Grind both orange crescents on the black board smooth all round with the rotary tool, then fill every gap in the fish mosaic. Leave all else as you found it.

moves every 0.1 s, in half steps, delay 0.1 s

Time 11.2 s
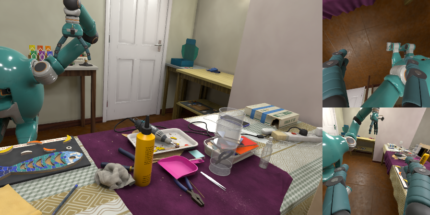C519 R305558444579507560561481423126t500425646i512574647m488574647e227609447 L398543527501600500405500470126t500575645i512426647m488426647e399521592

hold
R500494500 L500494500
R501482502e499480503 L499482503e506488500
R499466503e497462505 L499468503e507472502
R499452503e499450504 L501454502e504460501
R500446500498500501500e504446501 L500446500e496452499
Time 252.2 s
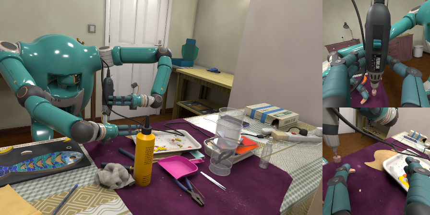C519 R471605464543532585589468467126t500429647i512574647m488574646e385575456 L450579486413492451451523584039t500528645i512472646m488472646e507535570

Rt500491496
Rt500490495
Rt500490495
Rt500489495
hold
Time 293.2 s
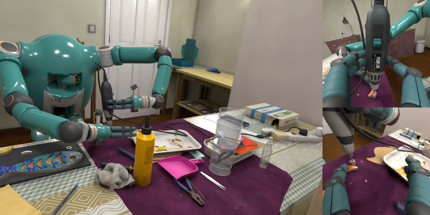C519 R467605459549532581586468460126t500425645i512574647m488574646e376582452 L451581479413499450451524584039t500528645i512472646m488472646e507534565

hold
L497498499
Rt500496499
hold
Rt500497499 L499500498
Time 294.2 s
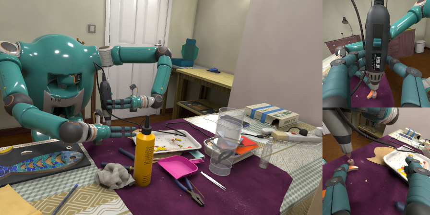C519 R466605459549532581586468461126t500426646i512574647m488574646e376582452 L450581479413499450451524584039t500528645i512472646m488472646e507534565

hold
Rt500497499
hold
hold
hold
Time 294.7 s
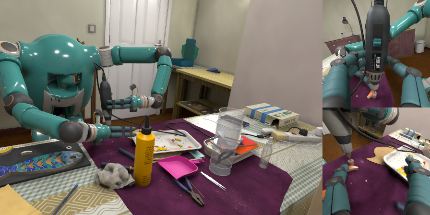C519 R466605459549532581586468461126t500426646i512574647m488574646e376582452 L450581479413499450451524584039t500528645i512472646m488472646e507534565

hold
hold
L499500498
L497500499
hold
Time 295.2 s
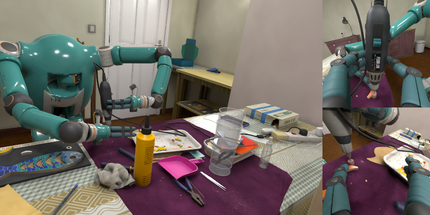C519 R466605459549532581586468461126t500426646i512574647m488574646e376582452 L450581479413499450451524584039t500528645i512472646m488472646e507534565

hold
L499498498
hold
L497498499
hold
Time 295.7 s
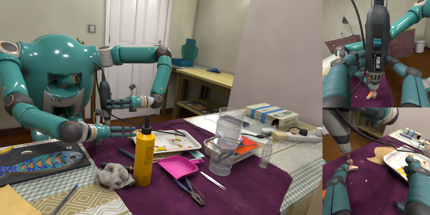C519 R466605459549532581586468461126t500426646i512574647m488574646e376582452 L450581479413499450451524584039t500528645i512472646m488472646e507534566

L499500498
L499500498
hold
L497498499
hold
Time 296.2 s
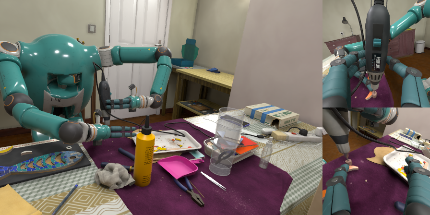C519 R466605459549532581586468461126t500426646i512574647m488574646e376582452 L449581479413499450451524584039t500528645i512472646m488472646e507534565

hold
L499500498
hold
Rt500496498 L497500499
hold
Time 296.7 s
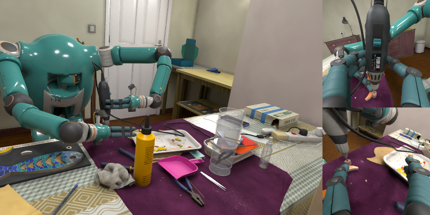C519 R466605459549532581586468461126t500426646i512574647m488574646e376582452 L449581479413499450451524584039t500528645i512472646m488472646e507534565

L499498498
L499498496
hold
Rt500495499 L499500498
L499500498
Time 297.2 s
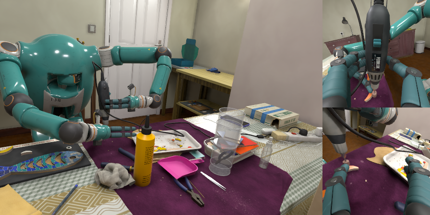C519 R467605459549532581586468461126t500427646i512574647m488574646e376582452 L448581479413498450451524584039t500528645i512472646m488472646e507534565

Rt500496499
Rt500495498 L497500499
hold
Rt500494497 L499498498
L499498496
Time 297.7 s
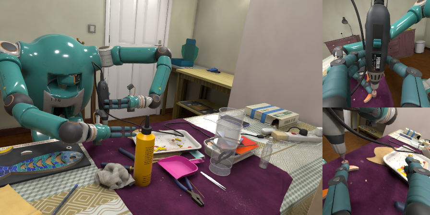C519 R466604459549532581586468461126t500427647i512574647m488574646e376582452 L447581479413498450451524584039t500528645i512472646m488472646e507534565

hold
Rt500494497
Rt500493497 L499500498
hold
Rt500493497
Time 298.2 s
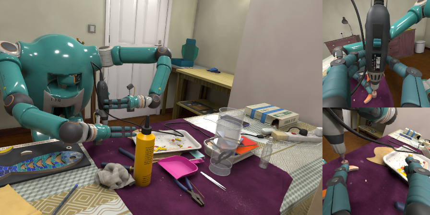C519 R467604459549532581586468461126t500426646i512574647m488574646e376582452 L447581479413499450451524584039t500528645i512472646m488472646e507534565

hold
Rt500493496 L501498504
L502500512
L501500516
Rt500492497 L501500515
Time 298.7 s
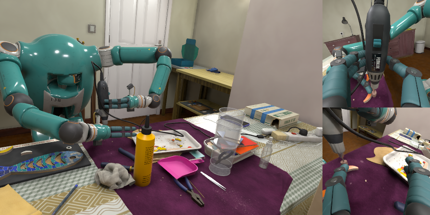C519 R467604459549532581586468460126t500426645i512574647m488574646e376582452 L447581480413498450451524584039t500528645i512472646m488472646e507534566

L501500508
Rt500493497
hold
hold
hold
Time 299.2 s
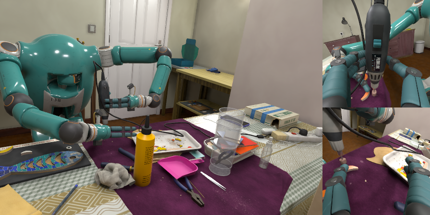C519 R467604459549532581586468460126t500425645i512574647m488574646e376582452 L447581482413498450452524584039t500528645i512472646m488472646e507534568

Rt500494498
hold
hold
Rt500494498
hold
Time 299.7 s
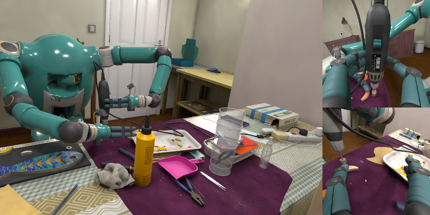C519 R467604459549532581586468460126t500426646i512574647m488574646e376582452 L447581482413498450452524584039t500528645i512472646m488472646e507534568

hold
Rt500494497
hold
hold
hold
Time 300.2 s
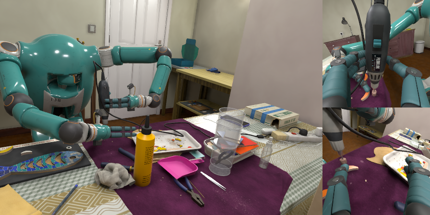C519 R467604459549532581586468461126t500426646i512574647m488574646e376582452 L447581482413498450452524584039t500528645i512472646m488472646e507534568

R500518500t500493496 L501488502
R501512502 L501478504
R501504502 L508466504
R499494503 L516458505e496472520
R499480503496502495500e479508488 L527454506
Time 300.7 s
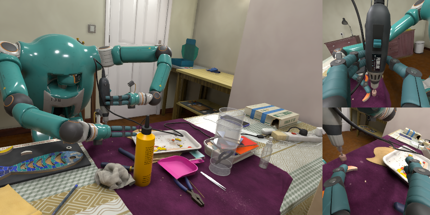C519 R467604459549532581586467461126t500423644i512574647m488574646e375583452 L448577483413498450451524584039t500528645i512472646m488472646e507532570

R496470501497508499500t500498500e465510484 L533456504
R487476500497522503500t500503502 L533460504
R480490503496536508500t500505503 L528464503
R473496503499546511500t500505502 L527468504
R470496504499552511500 L522472503
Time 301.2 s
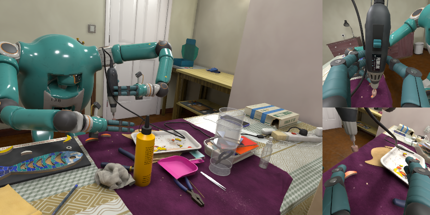C519 R465600460560537571580468449126t500422644i512574647m488574646e363589448 L456567484413499450452524584039t500528645i512472646m488472646e506526576

R466498507501558510500 L518480503
R467498509503562509500 L509490501
R468498511504564507500 L502496499
R468498511507562502500e443542525
R468502511508562497500e466562551
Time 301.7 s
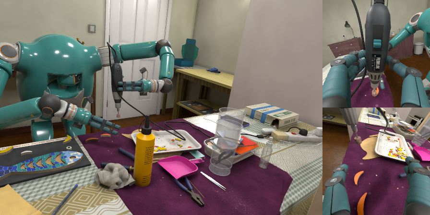C519 R458600460582544535549475417126t500425645i512574647m488574646e338598446 L460562484413499450452524584039t500528645i512472646m488472646e506525578

R470504510507564496500e486576572
R472502505507560496500
R477502501507548496500
R485502501503532495500
R494502500499516498500
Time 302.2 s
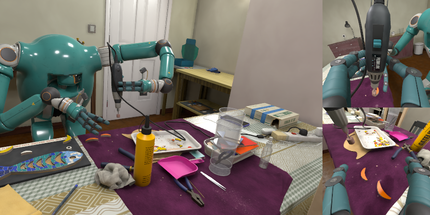C519 R449600461590542486494481402126t500425645i512574647m488574646e334615463 L460562484413498450452524584039t500528645i512472646m488472646e506525578

R498502501500506500500
hold
hold
hold
hold
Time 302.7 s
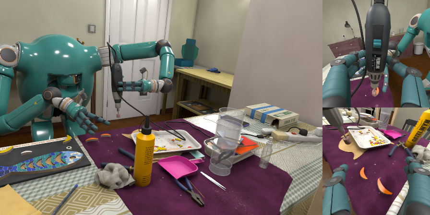C519 R448601461589541479486481403126t500425645i512574647m488574646e335618467 L460562484413498450451524584039t500528645i512472646m488472646e506525578

hold
hold
hold
hold
hold
